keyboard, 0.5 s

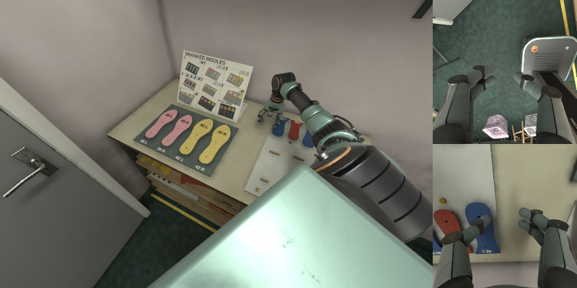R 271 606 609, -1 100 0, -89 0 45, 47, tips 0 -33 145, 12 32 146, -12 32 146. L -327 738 -121, -9 99 -10, 86 12 49, 30, tips 0 24 145, 12 -23 147, -12 -23 147. Base. Head -36 52. Camera 1512, 0 79 61, 100 0 0

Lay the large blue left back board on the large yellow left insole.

R> d75 f3 w32 e1
